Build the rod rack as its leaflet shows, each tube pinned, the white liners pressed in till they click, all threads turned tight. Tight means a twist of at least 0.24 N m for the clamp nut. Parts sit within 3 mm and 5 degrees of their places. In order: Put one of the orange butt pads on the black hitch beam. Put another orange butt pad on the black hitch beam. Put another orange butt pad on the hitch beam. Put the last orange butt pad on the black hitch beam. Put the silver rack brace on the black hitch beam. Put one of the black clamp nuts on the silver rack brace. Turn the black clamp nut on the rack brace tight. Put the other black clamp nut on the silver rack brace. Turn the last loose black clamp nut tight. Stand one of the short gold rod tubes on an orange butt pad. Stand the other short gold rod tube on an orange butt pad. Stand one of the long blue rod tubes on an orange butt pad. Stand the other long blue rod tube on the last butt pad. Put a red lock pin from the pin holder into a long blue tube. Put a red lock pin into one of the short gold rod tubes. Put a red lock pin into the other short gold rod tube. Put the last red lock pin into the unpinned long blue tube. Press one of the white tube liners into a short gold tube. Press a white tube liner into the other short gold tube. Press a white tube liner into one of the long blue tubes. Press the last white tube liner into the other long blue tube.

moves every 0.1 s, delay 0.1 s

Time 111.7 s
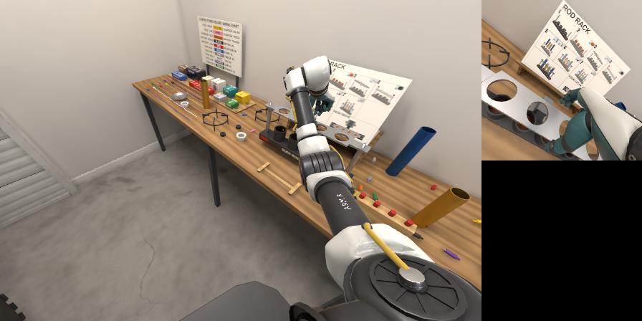C544 R575597418500600498572501569080t515499625i524594625m507595626r490540565l479539559e551584330 E472542

hold
hold
R500499499
hold
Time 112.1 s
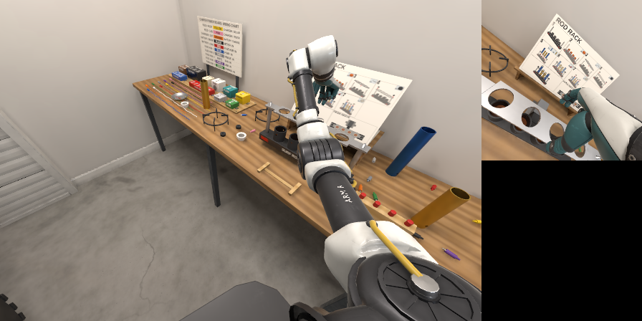C544 R575584418500600498572501569080t515499625i524594625m507595626r490540566l479539559e549577333 E472542

B501500500
B503502498
B507504496
B512507493
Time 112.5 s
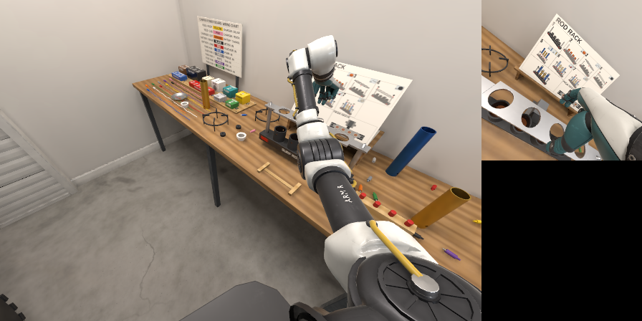C544 R575584418500600498572501569080t515499625i524594625m507595626r490540566l479539559e549577333 E472542

B517509491
B521512488
B525514486
B529516484
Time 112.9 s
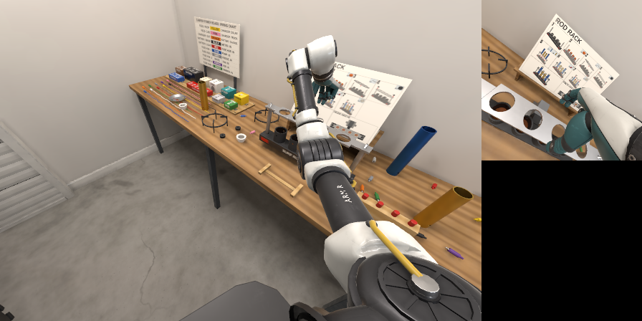C544 R574584418500600498572501569080t515499625i524594625m507595626r490540566l479539559e548577333 E472542

B532518482
B536520480
B539522479
B543523477
